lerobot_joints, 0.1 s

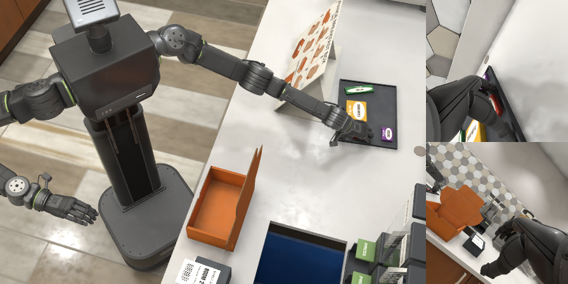R joints 106 116 -132 138 150 -12 -89, 364 -260 1103, 50 41 -76, 59 49 65, 62, tips 13 2 105, 18 76 105, 4 77 105, -10 77 102, -23 78 91. L joints 42 45 -19 31 10 -50 29, 506 685 903, -24 24 -94, -67 -75 -3, 81, tips 11 10 103, 18 -91 104, 3 -89 106, -11 -90 103, -24 -87 86. Torso joints 840. Base. Camera 1073 -237 2323, -49 28 -83, 54 84 -3
{"right_j1.pos": 106.3, "right_j2.pos": 116.4, "right_j3.pos": -131.9, "right_j4.pos": 138.1, "right_j5.pos": 150.2, "right_j6.pos": -12.1, "right_j7.pos": -88.7, "right_grip.pos": 77, "right_thumb_x.pos": 12.5, "right_thumb_y.pos": 2.0, "right_thumb_z.pos": 104.5, "right_index_x.pos": 17.9, "right_index_y.pos": 76.0, "right_index_z.pos": 105.3, "right_middle_x.pos": 3.5, "right_middle_y.pos": 76.8, "right_middle_z.pos": 104.8, "right_ring_x.pos": -10.3, "right_ring_y.pos": 77.0, "right_ring_z.pos": 102.3, "right_little_x.pos": -23.4, "right_little_y.pos": 78.1, "right_little_z.pos": 90.5, "left_j1.pos": 41.9, "left_j2.pos": 44.8, "left_j3.pos": -18.6, "left_j4.pos": 31.2, "left_j5.pos": 10.1, "left_j6.pos": -49.7, "left_j7.pos": 29.1, "left_grip.pos": 100, "left_thumb_x.pos": 11.1, "left_thumb_y.pos": 10.4, "left_thumb_z.pos": 102.8, "left_index_x.pos": 17.6, "left_index_y.pos": -90.5, "left_index_z.pos": 103.7, "left_middle_x.pos": 3.2, "left_middle_y.pos": -89.4, "left_middle_z.pos": 105.7, "left_ring_x.pos": -10.8, "left_ring_y.pos": -90.2, "left_ring_z.pos": 102.6, "left_little_x.pos": -23.6, "left_little_y.pos": -87.0, "left_little_z.pos": 86.3, "t1.pos": 840.4, "forward.pos": 0.0, "left.pos": 0.0, "turn_left.pos": 0.0}

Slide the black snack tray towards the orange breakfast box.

{"right_j1.pos": 106.3, "right_j2.pos": 116.2, "right_j3.pos": -131.9, "right_j4.pos": 138.0, "right_j5.pos": 150.3, "right_j6.pos": -12.1, "right_j7.pos": -88.6, "right_grip.pos": 77, "right_thumb_x.pos": 12.6, "right_thumb_y.pos": 2.1, "right_thumb_z.pos": 105.0, "right_index_x.pos": 17.9, "right_index_y.pos": 76.2, "right_index_z.pos": 105.3, "right_middle_x.pos": 3.6, "right_middle_y.pos": 76.7, "right_middle_z.pos": 104.8, "right_ring_x.pos": -10.4, "right_ring_y.pos": 77.6, "right_ring_z.pos": 102.3, "right_little_x.pos": -23.4, "right_little_y.pos": 78.3, "right_little_z.pos": 91.1, "left_j1.pos": 42.3, "left_j2.pos": 44.0, "left_j3.pos": -19.0, "left_j4.pos": 31.4, "left_j5.pos": 9.4, "left_j6.pos": -50.0, "left_j7.pos": 29.6, "left_grip.pos": 100, "left_thumb_x.pos": 12.6, "left_thumb_y.pos": 10.1, "left_thumb_z.pos": 103.0, "left_index_x.pos": 18.3, "left_index_y.pos": -90.8, "left_index_z.pos": 103.6, "left_middle_x.pos": 3.2, "left_middle_y.pos": -89.6, "left_middle_z.pos": 105.6, "left_ring_x.pos": -10.8, "left_ring_y.pos": -90.1, "left_ring_z.pos": 102.6, "left_little_x.pos": -24.1, "left_little_y.pos": -87.7, "left_little_z.pos": 86.1, "t1.pos": 840.3, "forward.pos": 0.1, "left.pos": 0.0, "turn_left.pos": 0.0}
